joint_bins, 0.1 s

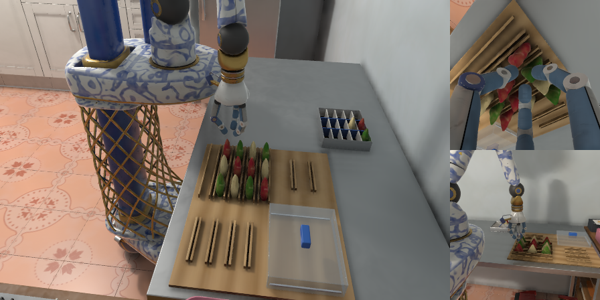R joints 36 26 -12 137 18 17 -84, 273 -230 98, 1 -1 -100, 94 34 1, 20, tips 0 -18 147, 16 9 147, -16 9 147. Torso joints 579. Base. Camera 354 -1044 629, -10 80 -60, 99 13 2

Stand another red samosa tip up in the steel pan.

130 128 129 129 128 127 126 36 128 128 128 128 128 128 128 128 128 128 128 128 128
